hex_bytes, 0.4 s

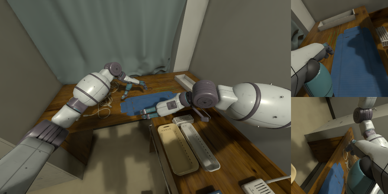R 80 417 376, -17 77 62, -95 4 -30, 119, tips 22 -45 130, 30 159 130, 6 160 131. L -80 472 589, 7 99 -13, -80 -3 -60, 119, tips 22 45 130, 30 -160 131, 6 -160 131. Base. Head -9 40. Camera 657, 0 64 77, 100 0 0

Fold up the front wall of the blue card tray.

8008008008008008000008008008008008008008008008008A14317AF80D73BA6D000800800800800800800800800800800800800800800
